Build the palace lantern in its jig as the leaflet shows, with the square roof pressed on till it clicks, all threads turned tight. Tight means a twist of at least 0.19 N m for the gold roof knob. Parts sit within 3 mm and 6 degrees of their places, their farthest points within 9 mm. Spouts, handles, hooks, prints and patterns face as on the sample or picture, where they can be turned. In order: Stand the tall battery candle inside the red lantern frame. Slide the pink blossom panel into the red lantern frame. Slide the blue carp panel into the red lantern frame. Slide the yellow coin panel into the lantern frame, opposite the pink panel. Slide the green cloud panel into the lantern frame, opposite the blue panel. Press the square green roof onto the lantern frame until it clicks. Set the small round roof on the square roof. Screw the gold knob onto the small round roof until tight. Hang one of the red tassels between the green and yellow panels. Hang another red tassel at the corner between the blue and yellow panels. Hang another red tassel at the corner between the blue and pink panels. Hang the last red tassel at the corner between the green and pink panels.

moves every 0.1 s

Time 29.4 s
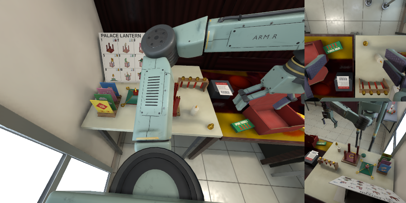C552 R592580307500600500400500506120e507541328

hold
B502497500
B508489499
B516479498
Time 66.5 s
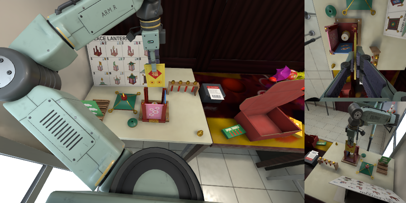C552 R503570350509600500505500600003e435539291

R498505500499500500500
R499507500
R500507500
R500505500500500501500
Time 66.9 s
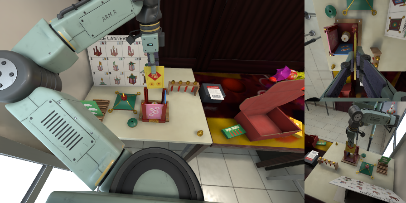C552 R502573350509600499505500600003e435540291

R500503500500500503500
R503506500501500505500
R506512500501500506500
R505521500500500505500e503500504
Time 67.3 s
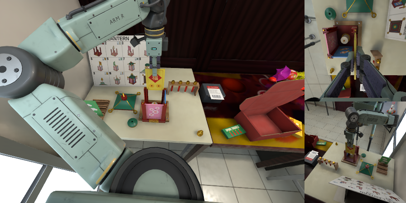C552 R504576350502600500505500600003e436539293

R502530500e498506502
R501539500e494514502
R500543500e492518502
R500541499
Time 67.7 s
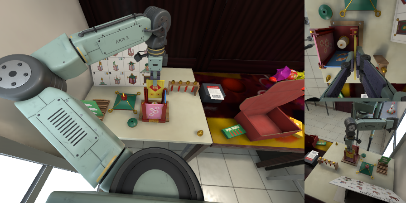C552 R504593350500600499505501600003e435544294

R500536499
R500526500
R500518500
R500510500
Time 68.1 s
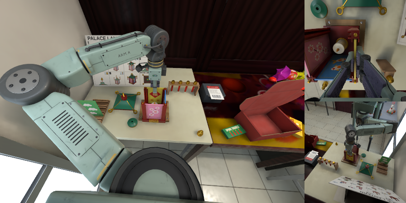C552 R504604350500600499505501600003e433550295

R500506500e500500500
hold
R500501500
hold
hold
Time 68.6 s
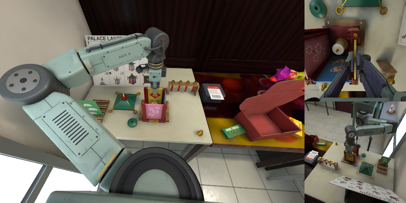C552 R504605350500600500505500600003e433550295

R500501500500500500511
hold
hold
hold
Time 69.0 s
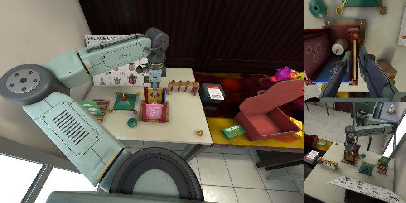C552 R504605350500600500505500600017e433550295

R500495500
R500487500
R499478500
R499470500e504486497
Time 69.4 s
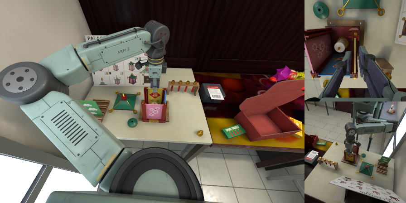C552 R504598350500600500505500600017e433548295

R493469499e501485492
R481474496e495490485
R468482493e487499478
R456488492499499500500e481504471
